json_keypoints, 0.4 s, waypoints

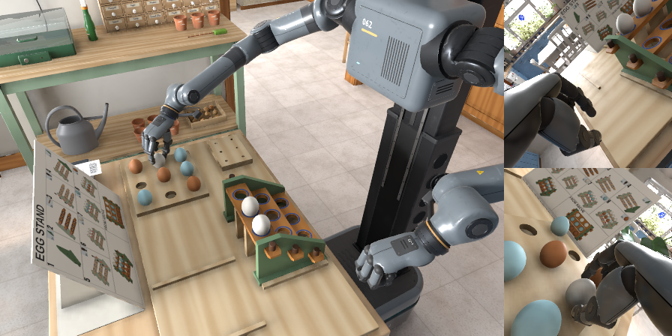R 683 -347 57, 23 11 -97, 87 42 26, 24, tips 16 17 124, 26 73 125, 6 44 75, -13 40 67. L 431 389 154, 13 -4 -99, -94 32 -13, 10, tips 17 -27 123, 25 -64 125, 6 -44 75, -13 -40 66. Base. Camera 840 681 812, -34 -69 -63, -89 45 -2
{"right": {"points": [655.4, -360.3, 172.6, 664.0, -356.3, 50.9, 702.6, -337.7, 62.4], "thumb": [16.4, 17.4, 123.7], "index": [25.9, 72.8, 125.0], "middle": [5.6, 43.8, 74.7], "ring": [-13.1, 40.3, 66.6]}, "left": {"points": [416.0, 393.5, 273.5, 417.1, 394.2, 152.5, 445.2, 384.4, 156.5], "thumb": [17.4, -27.4, 123.4], "index": [25.1, -64.4, 124.7], "middle": [5.6, -43.6, 74.8], "ring": [-13.1, -40.0, 66.5]}, "base": [0.0, 0.0, 0.000]}

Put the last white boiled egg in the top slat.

{"right": {"points": [655.8, -360.1, 180.6, 671.5, -352.8, 61.0, 695.8, -341.0, 68.2], "thumb": [17.2, 30.1, 121.6], "index": [24.8, 60.6, 123.0], "middle": [5.6, 43.8, 69.4], "ring": [-13.2, 40.4, 61.3]}, "left": {"points": [416.6, 393.4, 273.3, 417.4, 394.2, 152.3, 446.0, 384.2, 156.3], "thumb": [17.6, -27.1, 123.4], "index": [24.8, -65.0, 124.7], "middle": [5.6, -43.6, 74.9], "ring": [-13.2, -40.0, 66.6]}}
